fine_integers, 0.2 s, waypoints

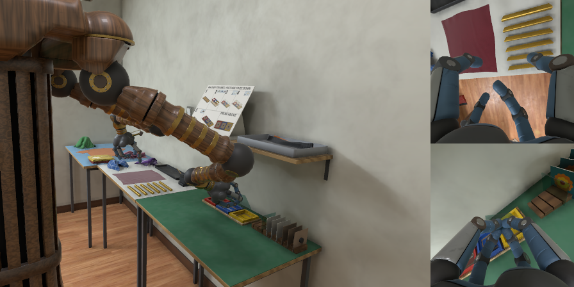R 785 -96 115, 86 -18 -48, -50 -7 -86, 4, tips 0 -11 178, 11 0 178, -1 12 177, -13 1 177. L 543 629 195, 30 17 -94, 49 -87 0, 123, tips 0 83 179, 70 0 179, 0 -60 179, 13 0 156. Base. Camera -210 -1042 627, 65 74 -17, 76 -65 5
78466,-9602,11515,-15942,16566,-11289,350,0,-1090,17790,1146,-27,17760,-77,1220,17723,-1276,96,17742,54318,62859,19510,-29099,-7633,-5153,12290,0,8264,17911,6969,17,17866,-24,-5985,17922,1296,0,15619,0,0,0

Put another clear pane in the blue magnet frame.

78728,-8090,11456,-17472,16047,-11986,0,0,24,17110,-350,162,16861,36,-247,16870,133,-286,16927,54324,62875,19497,-29167,-7525,-5249,12304,0,8265,17917,6977,18,17858,-24,-5971,17916,1236,0,15682,8,9,1
